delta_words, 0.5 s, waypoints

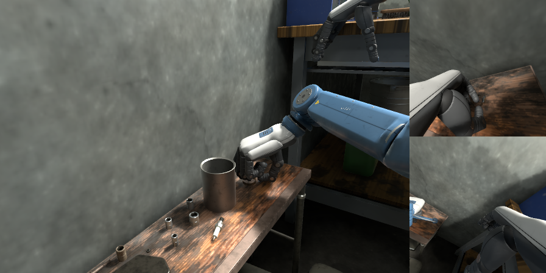R 416 102 851, 0 100 0, -73 0 68, 136, tips 21 -15 175, 30 148 177, 6 149 178, -18 150 173, -40 147 146. L 119 426 688, -9 100 1, 99 9 -12, 2, tips 24 -49 154, 26 -84 157, 9 -62 105, -14 -57 94, -30 -55 84. Camera 909, -2 37 93, 100 7 0

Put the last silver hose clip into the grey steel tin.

R right 0 tipaway 0 L down 5 tipaway 0 close 1t500500500i500500500m500500500r500500500l500500500
